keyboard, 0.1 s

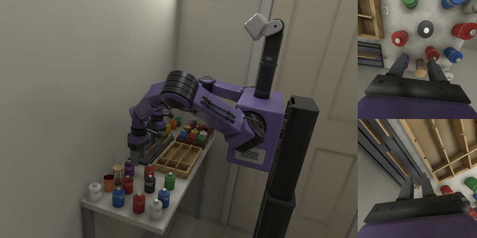R -70 576 1151, 0 100 0, 74 -1 -67, 24. L -126 553 925, 0 100 0, -36 0 -93, 57. Base. Camera 677, 3 36 93, 100 -9 0

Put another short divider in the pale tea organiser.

R> a7 f13 w5 q5
